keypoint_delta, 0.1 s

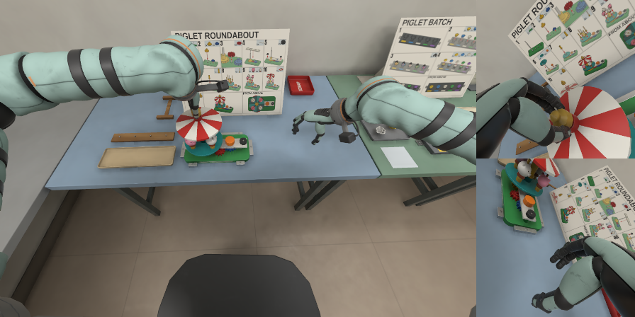R 204 397 341, 0 100 0, -70 0 71, 51, tips 13 8 105, 20 71 105, 5 71 106. L -122 331 376, 1 100 0, 33 -1 -94, 19, tips 10 -23 104, 20 -55 105, 5 -54 105. Base. Head 1 46. Camera 519, 0 84 55, 100 0 0

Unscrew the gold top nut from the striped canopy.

R501500500496501504503500497t499500500i500500500m500500500 L503498500496501518498500487t504487497i499505499m500506498 B500500500
